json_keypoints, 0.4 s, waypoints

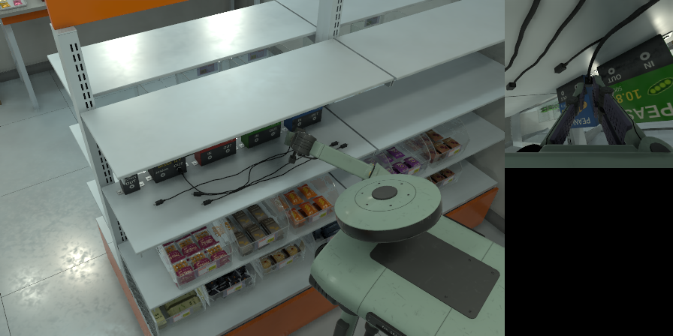R 703 -412 81, 60 -56 -56, 78 57 27, 12. Base. Camera -132 809 1251, 48 -57 -67, -76 -65 1
{"arm": {"points": [630.3, -344.7, 148.5, 690.3, -421.4, 76.7, 715.0, -403.5, 85.2]}, "base": [0.0, 0.0, 0.000]}

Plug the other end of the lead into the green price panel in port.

{"arm": {"points": [646.0, -318.2, 135.4, 736.0, -354.9, 64.1, 744.4, -337.3, 68.5]}}
